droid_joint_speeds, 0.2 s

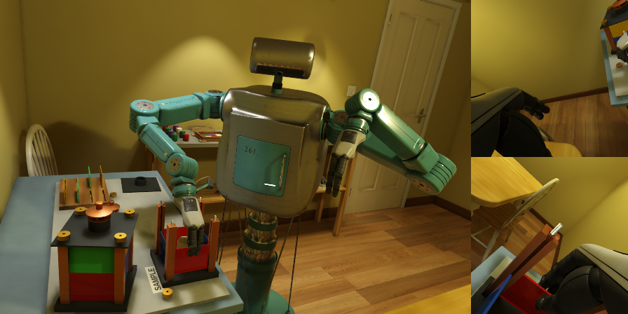R joints 92 26 -105 93 57 -38 40, 547 -18 881, 5 5 -100, 71 70 7, 2, tips 14 38 125, 25 54 126, 6 56 126. L joints 61 66 -18 143 76 -108 58, 379 285 1100, 0 0 -100, -100 0 0, 96, tips 15 12 123, 21 -106 124, 4 -106 125. Torso joints 290. Base. Camera 1226 361 1384, -88 -37 -29, -42 90 11

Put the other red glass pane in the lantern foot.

[0.31, 0.15, 0.14, 0.26, 0.33, -0.27, -0.07, 0.89, -0.001, -0.025, 0.001, 0.000, 0.031, 0.000, 0.000, 0.026, 0.001, 0.00, 0.00, 0.00, 0.00, 0.00, 0.00, 0.00, 0.00, 0.000, 0.000, 0.000, 0.000, 0.000, 0.000, 0.000, 0.000, 0.000, 0.000, 0.000, 0.000, 0.00]
